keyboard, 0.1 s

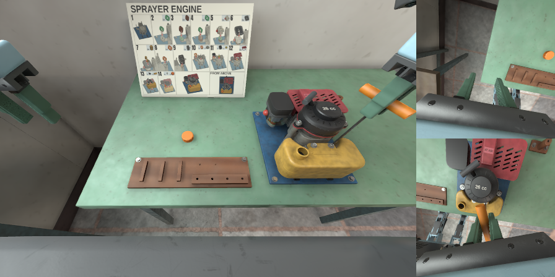R 294 188 200, 0 100 0, 92 0 40, 15. L -320 209 201, -1 100 0, 100 1 0, 44. Base. Head 0 54. Camera 396, 0 81 58, 100 0 0

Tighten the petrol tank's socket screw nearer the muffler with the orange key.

R> f1 q12 x15
